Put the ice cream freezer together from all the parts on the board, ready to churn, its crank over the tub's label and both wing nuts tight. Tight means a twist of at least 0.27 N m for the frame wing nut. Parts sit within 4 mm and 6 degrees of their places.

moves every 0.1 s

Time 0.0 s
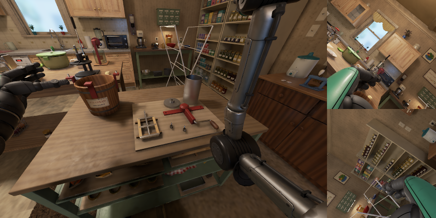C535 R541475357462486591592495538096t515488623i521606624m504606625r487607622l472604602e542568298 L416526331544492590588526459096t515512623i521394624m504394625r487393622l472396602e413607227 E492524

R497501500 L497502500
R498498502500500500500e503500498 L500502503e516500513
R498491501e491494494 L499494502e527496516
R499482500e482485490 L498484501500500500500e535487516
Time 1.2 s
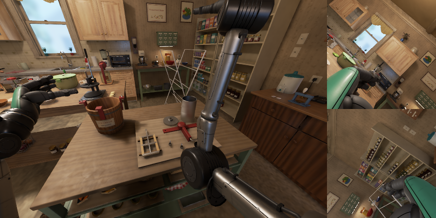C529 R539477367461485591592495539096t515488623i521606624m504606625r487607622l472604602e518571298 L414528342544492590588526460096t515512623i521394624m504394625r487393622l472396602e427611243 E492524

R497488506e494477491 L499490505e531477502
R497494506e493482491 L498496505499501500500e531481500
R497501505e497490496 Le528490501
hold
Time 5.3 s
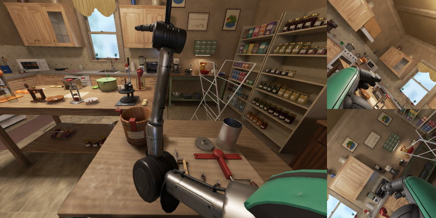C527 R483481376430486570571495571096t515488623i521606624m504606625r487607622l472604602e486571295 L376532305507492599596526495096t515512623i521394624m504394625r487393622l472396602e432611220 E470523

hold
hold
hold
hold
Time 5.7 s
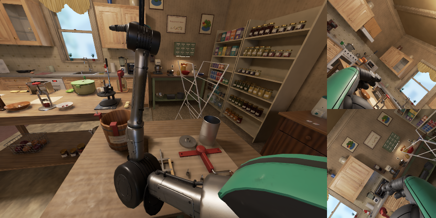C526 R467481373423486562563495577096t515488623i521606624m504606625r487607622l472604602e479572294 L369532291496492600596526506096t515512623i521394624m504394625r487393622l472396602e433612213 E464523

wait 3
Rt500497499i500504498m500502499
Rt499489495i500513494m500508496r500505498l500502499
Rt498482490i500520487m500517490r500511493l499507495
Rt502481486i500520485m500518487r500520487l498515488
Rt500486488i500512489m500511490r500515489l498516485
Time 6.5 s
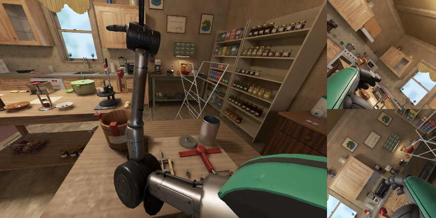C526 R467481373423486562563495577096t514471614i521623613m504622616r487618615l471611598e479572294 L369532291496492600596526506096t515512623i521394624m504394625r487393622l472396602e433612214 E464523

Rt501493492i500506493m500509492
Rt498497497m500505496r500506494l500505494
Rt500499499i500501499l500504496
R497502502499500499500t500502502i500498502m500497503r500496503l501497503
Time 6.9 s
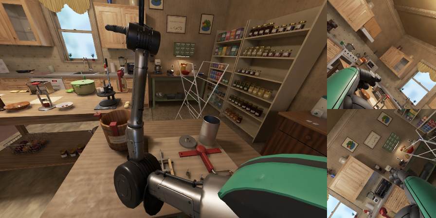C526 R467481373423486562563495577096t514464606i521629607m504630609r487630605l471621588e479572294 L369532291496492600596526506096t515512623i521394624m504394625r487393622l472396602e433612213 E464523

R501501503497499497500t501508507i500492507m500495504r500495504e510493520
R506499504493498495500t500509507i500491508m500495504r500495504e516487532
R512498506489498492500t500504504i500496504m500495504r500496504e520477540
R516498507486497489500t500501501i500497502m500495504r500496504e522469543
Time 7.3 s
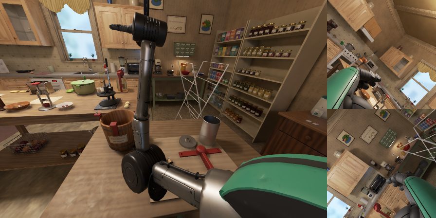C526 R471481374421496561561497579096t515472613i521621614m504624613r487624610l472617592e483568301 L369532291496492600596526506096t515512623i521394624m504394625r487393622l472396602e433612213 E464523

R517497507485497488500t500501500i500498501e527464544
R518496507484497487500t500502501e533461544
R518495508484496487500t500501501i500498501e538459542
R518496508484496488500t500509505i500494503m500497501e542459538
